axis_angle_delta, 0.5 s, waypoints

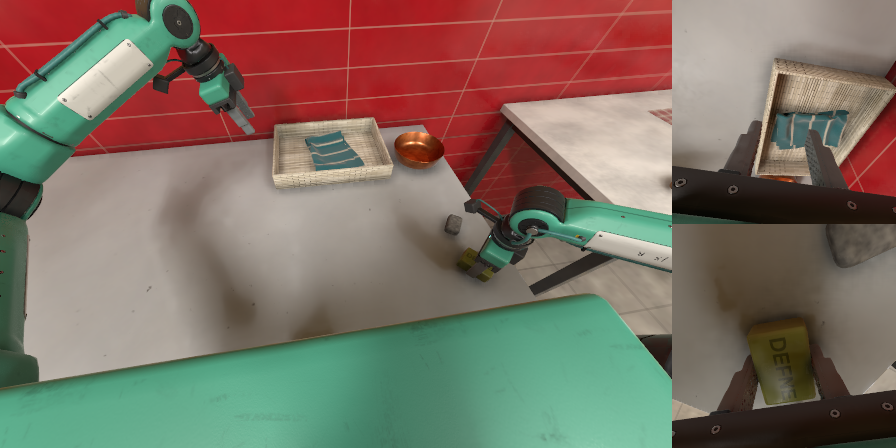R 324 -397 20, 0 0 -100, 65 -76 0, 50. L 670 117 242, 15 -29 -94, 99 3 15, 45. Base. Head -9 54. Camera 126 -12 550, 57 -9 -82, -15 -99 0

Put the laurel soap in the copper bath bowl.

right position: 2.0 0.1 5.6; rotation: -0.58 -0.81 0.07 0.4; gripper: 4.4
left position: 0.0 0.0 0.0; rotation: -0.69 0.10 -0.71 0.3
base: 0.0 0.0 0.0
head: 0.9 -0.2
